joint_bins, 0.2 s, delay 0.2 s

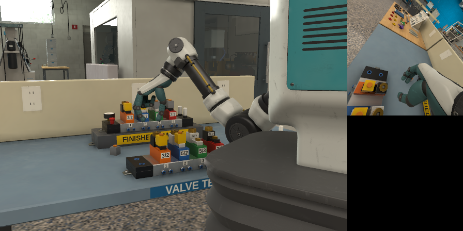R joints 37 10 104 34 -107 -22, 544 -213 147, -1 1 -100, 78 62 0, 32, tips 15 23 124, 24 71 125, 7 70 125, -10 40 66, -21 39 59. Torso joints 354. Base. Camera -91 531 323, 58 -79 -17, -81 -59 0

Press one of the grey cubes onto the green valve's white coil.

142 117 86 101 161 138 86 128 128 128 128 128 128 128 128 128 128 128 128 128 128 128 128 128 128 128
